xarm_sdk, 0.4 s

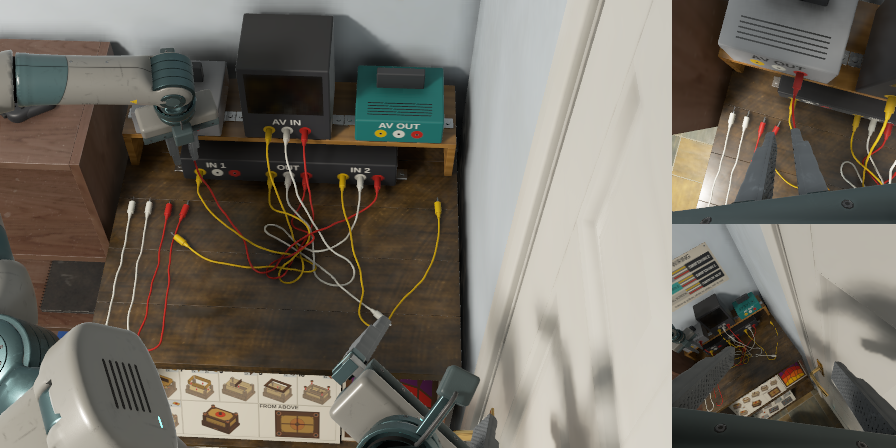R 304 -221 677, 66 30 -69, 5 -93 -36, 128. L 565 502 170, 11 19 -98, 88 -48 0, 20. Base. Camera -41 -419 1527, 41 38 -83, 66 -75 -1
right.set_servo_cartesian([304.5, -221.0, 676.7, -152.7, -39.2, -15.3])
right.set_gripper_position(850)
left.set_servo_cartesian([564.7, 502.2, 170.4, 179.9, -12.6, 61.5])
left.set_gripper_position(134)
base.move(0.0, 0.0, 0.0)

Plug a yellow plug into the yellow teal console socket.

right.set_servo_cartesian([304.4, -221.1, 676.8, -152.6, -39.2, -15.3])
left.set_servo_cartesian([557.5, 496.2, 170.3, 180.0, -12.6, 64.5])
base.move(-0.1, -0.1, 0.0)
